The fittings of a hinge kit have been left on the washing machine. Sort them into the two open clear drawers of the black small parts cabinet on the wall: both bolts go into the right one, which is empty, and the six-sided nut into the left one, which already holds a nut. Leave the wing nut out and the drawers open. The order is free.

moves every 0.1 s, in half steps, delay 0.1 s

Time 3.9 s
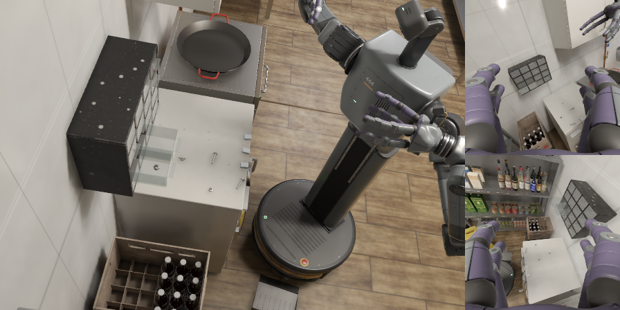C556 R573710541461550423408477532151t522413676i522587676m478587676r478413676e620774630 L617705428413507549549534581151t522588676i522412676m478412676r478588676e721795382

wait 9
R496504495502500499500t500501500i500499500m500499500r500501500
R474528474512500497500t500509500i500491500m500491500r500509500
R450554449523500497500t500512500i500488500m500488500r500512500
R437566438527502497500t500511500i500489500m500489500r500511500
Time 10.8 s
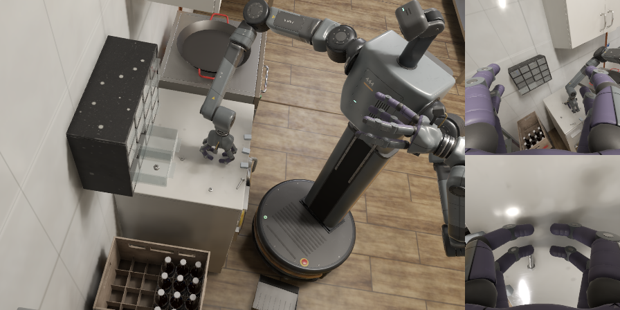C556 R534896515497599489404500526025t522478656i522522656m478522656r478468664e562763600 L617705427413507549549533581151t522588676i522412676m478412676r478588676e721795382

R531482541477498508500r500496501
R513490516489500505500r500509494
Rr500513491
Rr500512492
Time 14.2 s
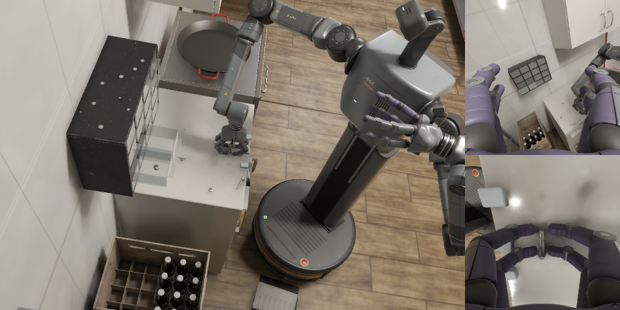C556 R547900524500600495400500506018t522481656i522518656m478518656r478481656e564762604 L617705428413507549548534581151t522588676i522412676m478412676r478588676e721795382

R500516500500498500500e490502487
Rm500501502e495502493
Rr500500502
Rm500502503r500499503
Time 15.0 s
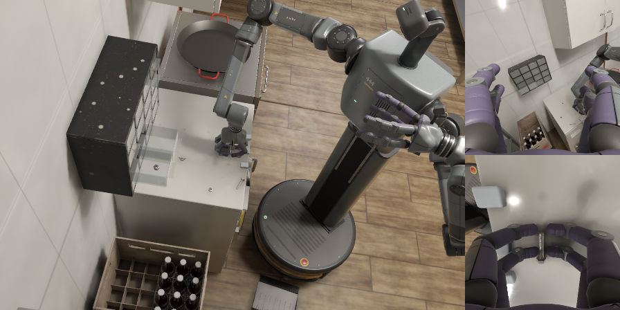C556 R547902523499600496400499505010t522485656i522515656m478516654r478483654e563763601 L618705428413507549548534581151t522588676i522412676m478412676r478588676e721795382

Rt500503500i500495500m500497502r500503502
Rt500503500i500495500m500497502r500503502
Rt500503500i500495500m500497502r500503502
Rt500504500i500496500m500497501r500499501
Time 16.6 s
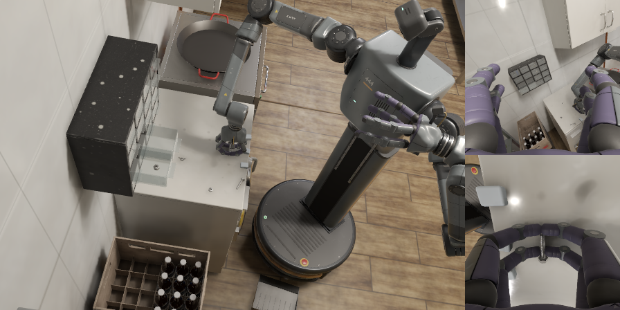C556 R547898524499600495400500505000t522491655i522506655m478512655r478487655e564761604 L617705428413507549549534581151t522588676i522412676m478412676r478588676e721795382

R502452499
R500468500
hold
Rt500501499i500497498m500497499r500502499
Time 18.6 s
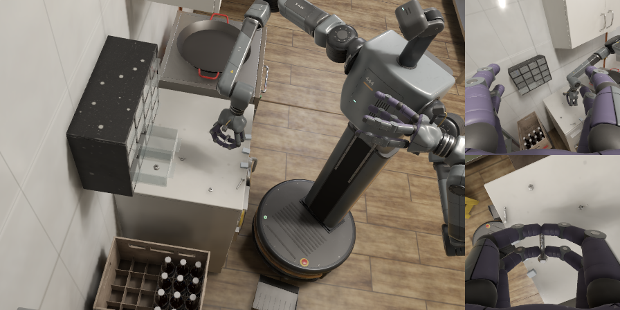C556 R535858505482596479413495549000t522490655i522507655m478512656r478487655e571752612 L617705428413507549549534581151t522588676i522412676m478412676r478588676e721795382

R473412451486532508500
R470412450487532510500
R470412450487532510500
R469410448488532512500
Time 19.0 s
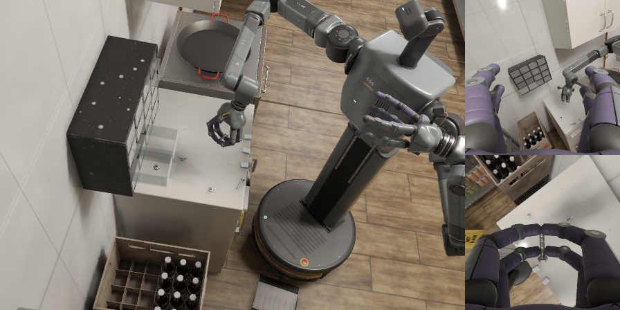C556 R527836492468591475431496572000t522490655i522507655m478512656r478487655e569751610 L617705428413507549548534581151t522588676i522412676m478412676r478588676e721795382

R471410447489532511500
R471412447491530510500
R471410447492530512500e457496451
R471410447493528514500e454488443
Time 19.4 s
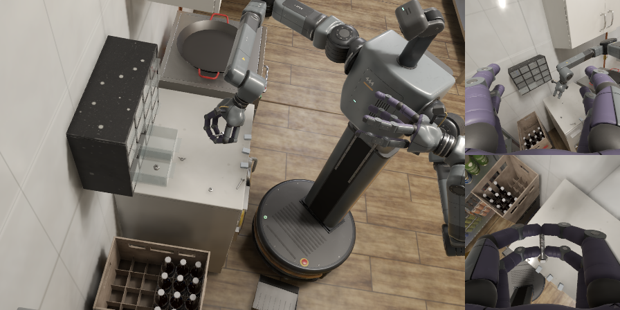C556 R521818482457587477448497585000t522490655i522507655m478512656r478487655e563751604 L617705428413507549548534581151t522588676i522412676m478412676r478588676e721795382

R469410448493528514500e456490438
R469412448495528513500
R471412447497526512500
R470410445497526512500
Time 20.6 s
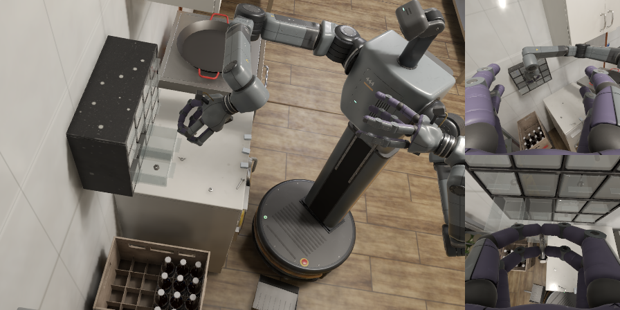C556 R491764449431572504506499600000t522490655i522507655m478512656r478487655e543740552 L617705427413507549548534581151t522588676i522412676m478412676r478588676e721795382

R402506479498508501500
R434508489498504501500
R472504497
hold
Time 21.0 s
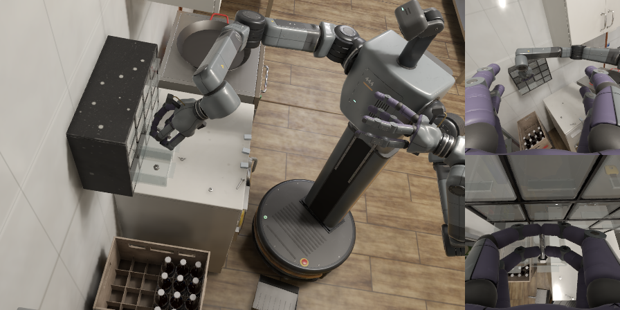C556 R473765445432572509512499599000t522490655i522507655m478512656r478487655e543738541 L617705427413507549548534581151t522588676i522412676m478412676r478588676e721795382

hold
hold
hold
hold
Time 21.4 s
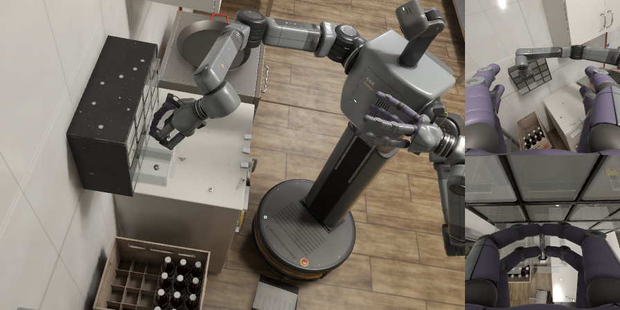C556 R473765445431572508512500599000t522490655i522507655m478512656r478487655e543738541 L617705428413507549548534581151t522588676i522412676m478412676r478588676e721795382

hold
hold
hold
R495516504
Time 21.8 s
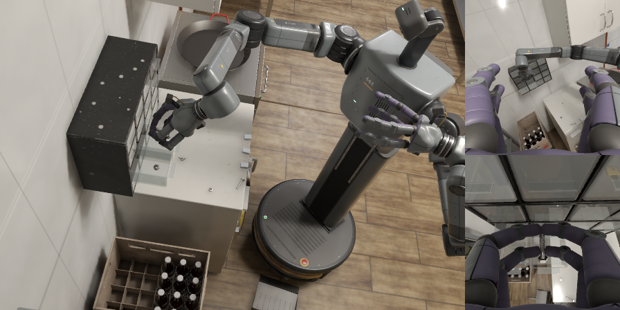C556 R473765445431572508511500599000t522490655i522507655m478512656r478487655e543738541 L617705428413507549549534581151t522588676i522412676m478412676r478588676e721795382

R490534507
R492540506
R494534502
R498518501
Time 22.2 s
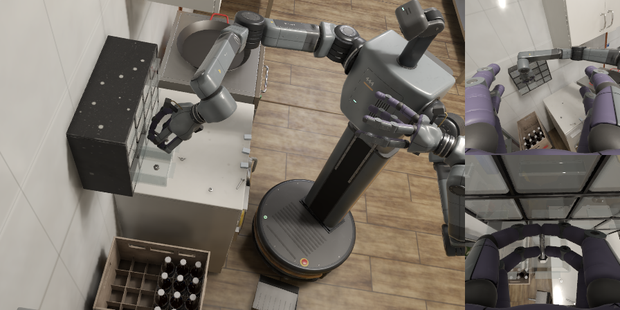C556 R472772446431572508511500599000t522490655i522507655m478512656r478487655e542741543 L617705428413507549549534581151t522588676i522412676m478412676r478588676e721795382

hold
hold
hold
R500498500
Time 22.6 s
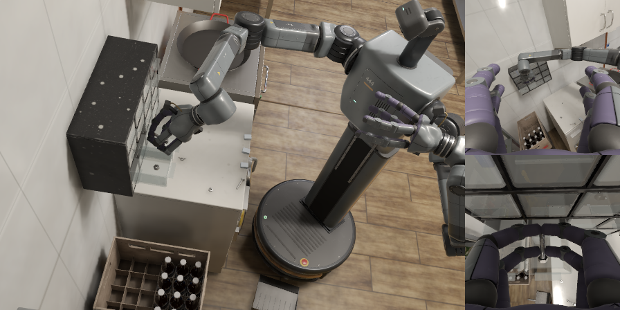C556 R472773446431572508511500599000t522490655i522507655m478512656r478487655e542742543 L617705428413507549548534581151t522588676i522412676m478412676r478588676e721795382

R498496501t500497500i500503500m500503499r500498500
Rt500489501i500513501m500510500r500491500
Rt500483501i500520501m500514501r500487501
R503498501i500518501m500512501r500488501
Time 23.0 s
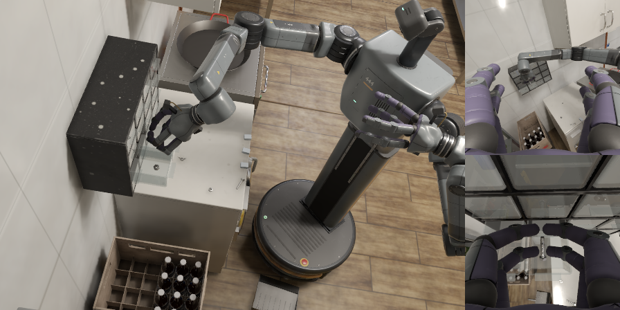C556 R471773446431572508511500599010t522484656i522513656m478518655r478482655e542741543 L617705428413507549549534581151t522588676i522412676m478412676r478588676e721795382

Ri500511500
Rt500497500
hold
hold
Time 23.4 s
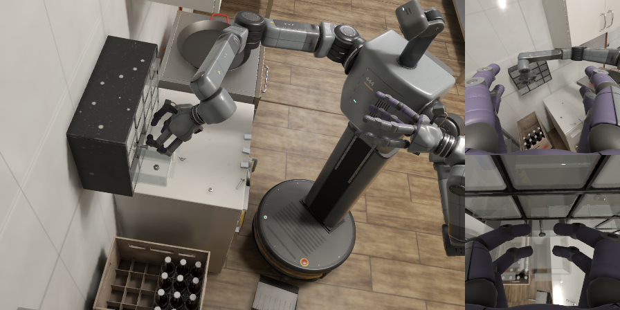C556 R472772446431572508511500599036t522472656i522527656m478527656r478473656e542741543 L617705428413507549548534581151t522588676i522412676m478412676r478588676e721795382

hold
R530480498
R562462497
R586468498
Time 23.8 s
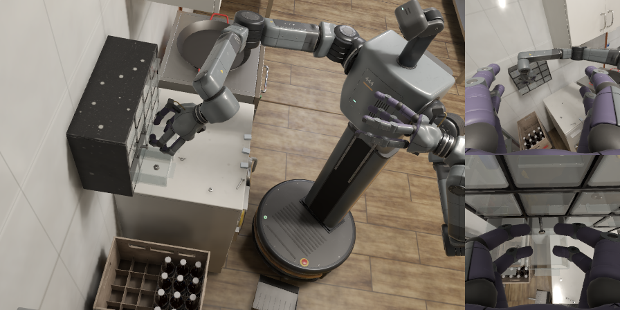C556 R476770446431572508511500599037t522472656i522528656m478527656r478472656e542741543 L617705428413507549549534581151t522588676i522412676m478412676r478588676e721795382

R599492503
R597524509501502497500
R584552514500502496500
R560578518499500494500
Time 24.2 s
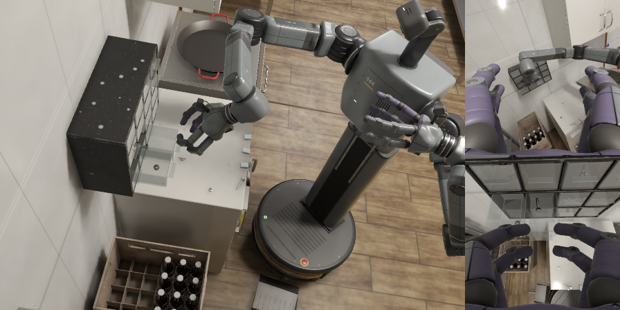C556 R499772447431572508511500599037t522472656i522528656m478527656r478472656e542741547 L617705428413507549549534581151t522588676i522412676m478412676r478588676e721795382

R537594521499500494500
R523602523501502493500
R517602523501502491500
R514604522499500492500
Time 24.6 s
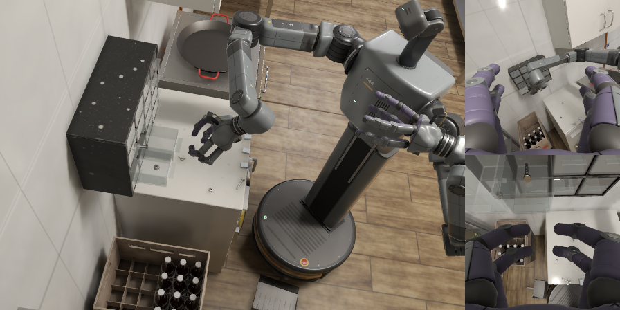C556 R505791451434575508512500599037t522472656i522528656m478527656r478472656e542747551 L617705428413507549549534581151t522588676i522412676m478412676r478588676e721795382

R514604522499500492500
R514602522499500492500
R511602521499500494500
R511604521499500494500
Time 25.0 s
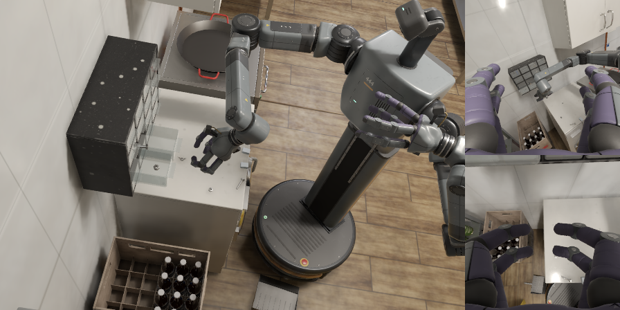C556 R508814456439579507512500599037t522472656i522528656m478527656r478472656e543755557 L617705428413507549549534581151t522588676i522412676m478412676r478588676e721795382

R513602521499498492500
R512602523498500490500
R512602523498500490500e506524515
R513600521499500492500
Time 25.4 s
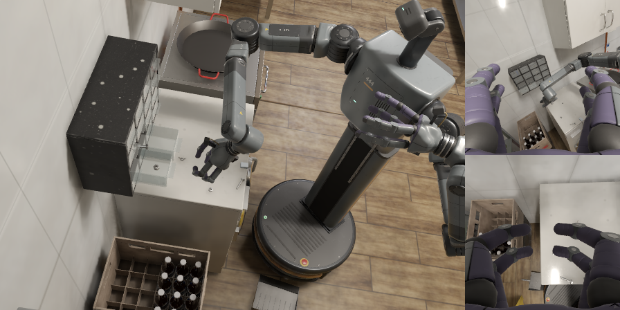C556 R511838461444582507512500599037t522472656i522528656m478527656r478472656e544763561 L617705428413507549549534581151t522588676i522412676m478412676r478588676e721795382

R513600521499500492500
R512602523500500489500
R512602523500498489500
R511602521498498490500
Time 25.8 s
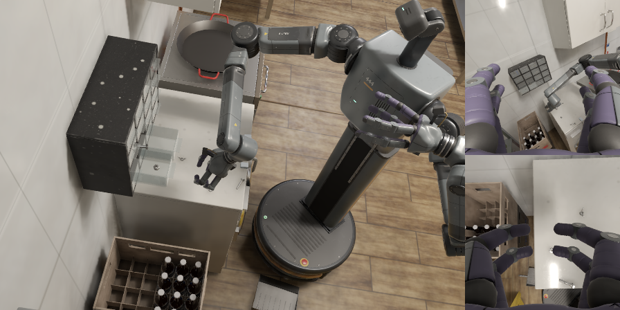C556 R513860466450586507512499599037t522472656i522528656m478527656r478472656e546769562 L617705428413507549549534581151t522588676i522412676m478412676r478588676e721795382

R512602523497500488500
R512598523497500488500
R510588519498500490500
R507556512
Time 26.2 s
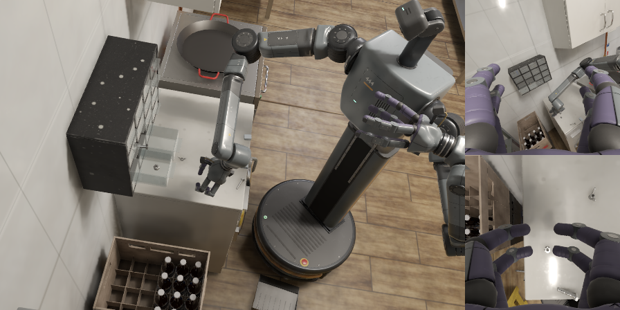C556 R516883471457590506512499599037t522472656i522528656m478527656r478472656e548776563 L617705428413507549549534581151t522588676i522412676m478412676r478588676e721795382

R504522505
hold
hold
hold
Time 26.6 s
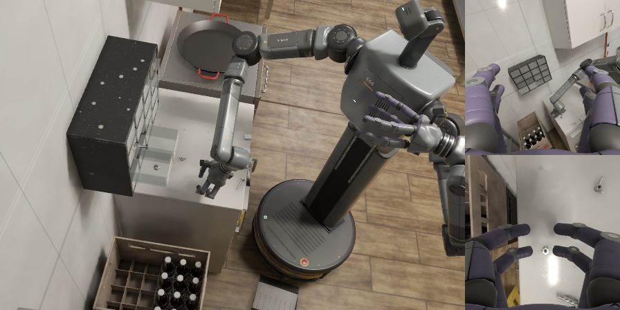C556 R517888472458591505512500599037t522472656i522528656m478527656r478472656e549779562 L617705428413507549549534581151t522588676i522412676m478412676r478588676e721795382

hold
R502506504496512491500t500504500i500496500m500497500r500503500
R505512507492524482500t500505499i500497499m500497499r500503499
R505516507491528480500t500503500i500497500m500497500r500503500
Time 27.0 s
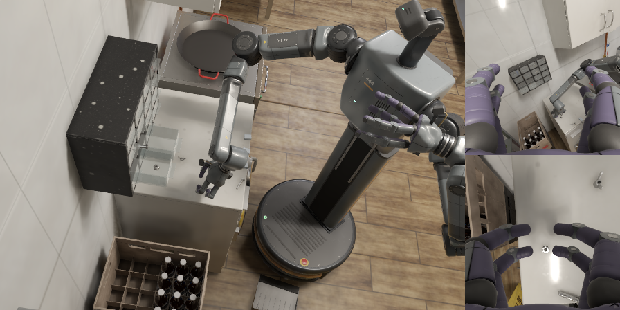C556 R518889472463593506519501598033t522474656i522526656m478526656r478474656e549779562 L617705428413507549549534581151t522588676i522412676m478412676r478588676e721795382

R508516508491528480500t500502499i500498499m500498499r500502499
R508514508491528480500t500499500i500499500m500499500r500501500
R506516508491528480500t500500499i500498499m500497499r500503499
R506516508491528480500t500499500i500500501m500500501r500500501e502502504
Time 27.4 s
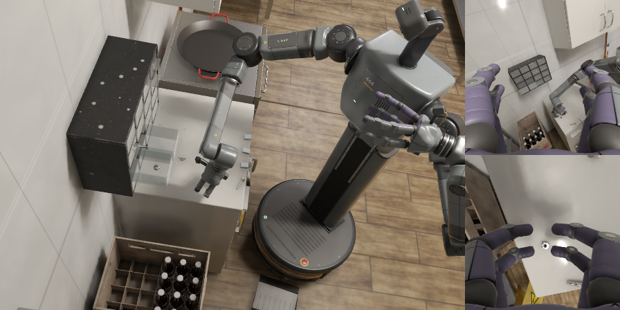C556 R520893474479598506540503592029t522476656i522524655m478524655r478476656e550782563 L617705428413507549549534581151t522588676i522412676m478412676r478588676e721795382

R506518508494528481500e503504503
R503524507493524483500
R505532507494518485500m500501500r500499500
R503530503497510493500
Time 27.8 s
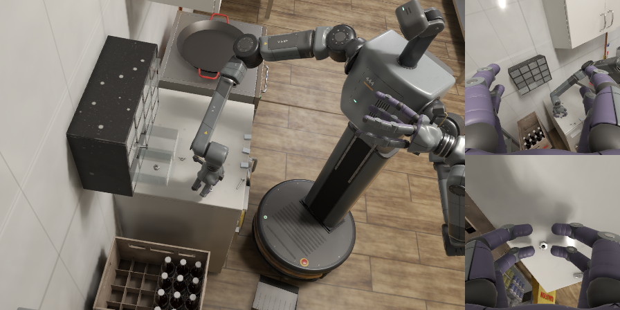C556 R521899475495600503558500581029t522476656i522524656m478524656r478476656e552784564 L617705428413507549548534581151t522588676i522412676m478412676r478588676e721795382

R503528501
R500516500
R501508502500500500500
hold
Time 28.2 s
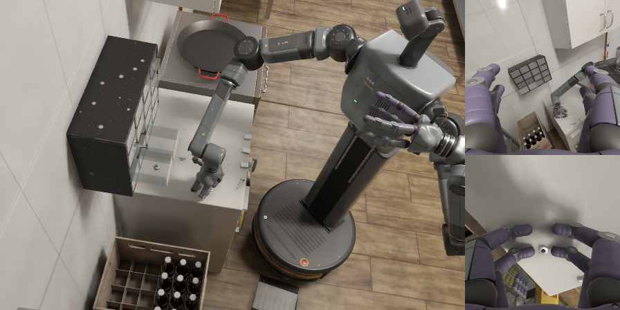C556 R522902475496600503560500580030t522475656i522524656m478524655r478476655e552786563 L617705428413507549548534581151t522588676i522412676m478412676r478588676e721795382

R501508502
Rt500504500i500495499m500497501r500503501
Rt500505500m500496501r500504501
Rt500505500i500495500
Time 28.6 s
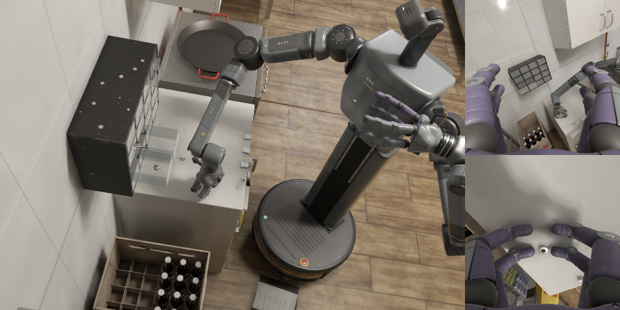C556 R522902475496600502560500580026t522477656i522522656m478523655r478477655e552786563 L617705428413507549548534581151t522588676i522412676m478412676r478588676e721795382

Rt500503500i500495500m500496501r500504501
Rt500503500i500495500m500496501r500504501
Ri500495500r500504501
Rt500503500i500495500m500496501r500504501
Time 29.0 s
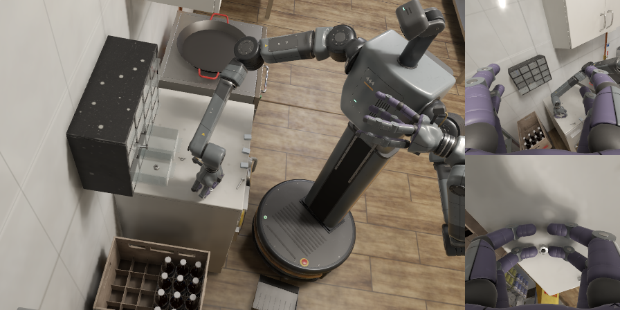C556 R522902475496600502560501580015t522482656i522516656m478518655r478482655e552786563 L617705428413507549548534581151t522588676i522412676m478412676r478588676e721795382

Rt500503500i500495500m500496501r500504501
Rt500504500i500495500m500500501r500501501
Rt500504500i500495500m500502501r500499501
Rt500504500i500495500
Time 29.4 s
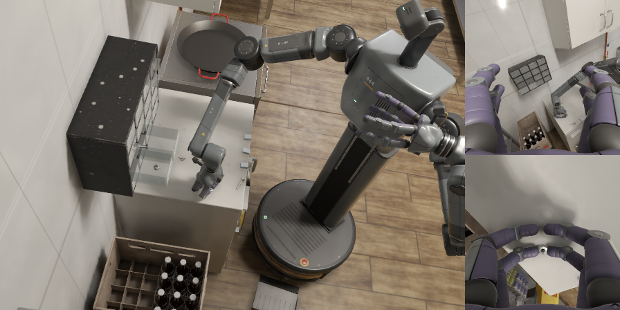C556 R522902475496600502560501580004t522487656i522510656m478517655r478484655e552786563 L617705428413507549548534581151t522588676i522412676m478412676r478588676e721795382

Rt500504500i500496500
Rt500504500
Rt500504500
Rt500504500
Rt500500499i500498499m500500501r500500501
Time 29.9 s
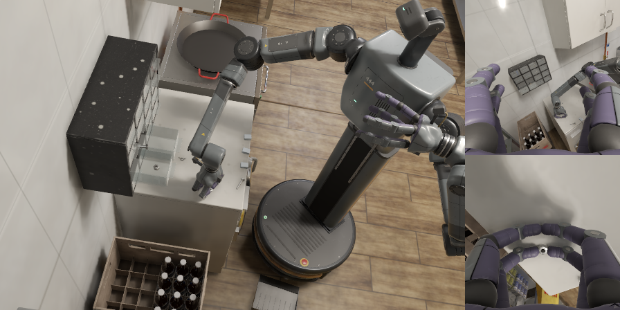C556 R522902475496600502560501580000t522491656i522507656m478517655r478484655e552786563 L617705428413507549548534581151t522588676i522412676m478412676r478588676e721795382

Rt500501498i500495497m500497499r500503499
Ri500494497r500504499
Rt500502498m500496499
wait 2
R500498504
R499488503
R498480501m500497499
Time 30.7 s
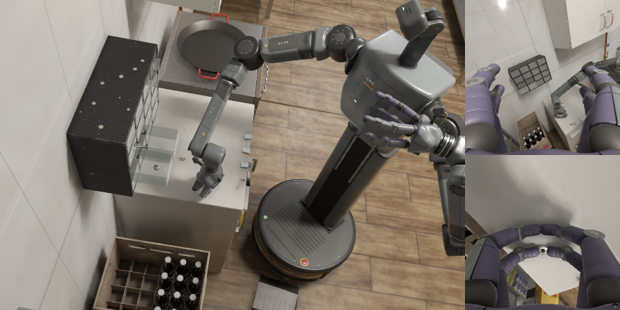C556 R522901475496600503560500580000t522490655i522506656m478516655r478485655e552786563 L617705428413507549548534581151t522588676i522412676m478412676r478588676e721795382

R500474500t500501500i500498499m500499500r500501500
R500462500
R502452499t500501499
R500468500r500502499
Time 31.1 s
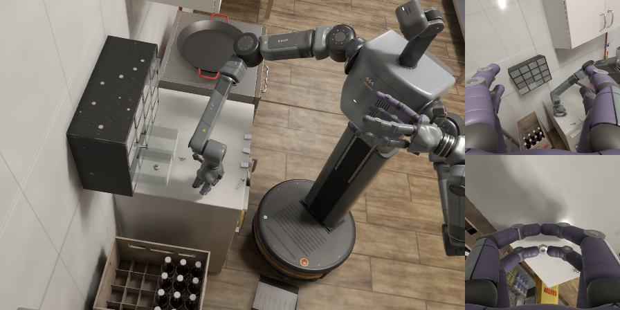C556 R522894475496600502560501580000t522490656i522506656m478517655r478484656e551783565 L617705428413507549549534581151t522588676i522412676m478412676r478588676e721795382

R500490500
hold
hold
hold
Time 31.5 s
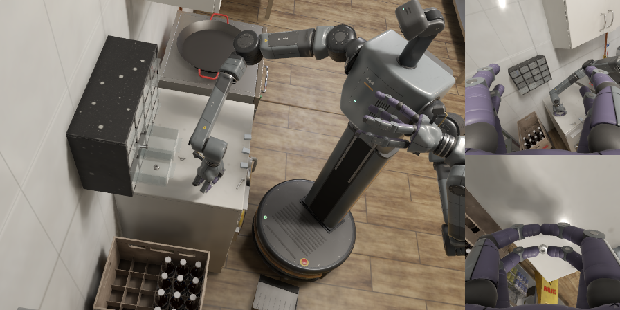C556 R522892475496600503560500580000t522490656i522506656m478517655r478484656e551782567 L617705428413507549549534581151t522588676i522412676m478412676r478588676e721795382

R495456483507494510500t500501499
R489412463511490521500i500498498
R485396454513488525500
R486400456515488524500i500499499
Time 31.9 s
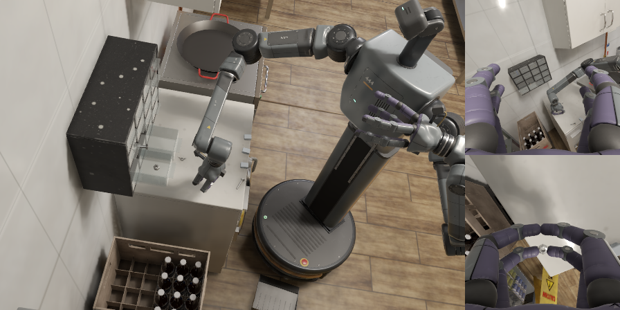C556 R520879471486599507555502583000t522490655i522506655m478517655r478484656e549779564 L617705428413507549549534581151t522588676i522412676m478412676r478588676e721795382

R486400458515488524500
R486400458515486524500
R485400459515488524500
R485400459512488523500i500498499
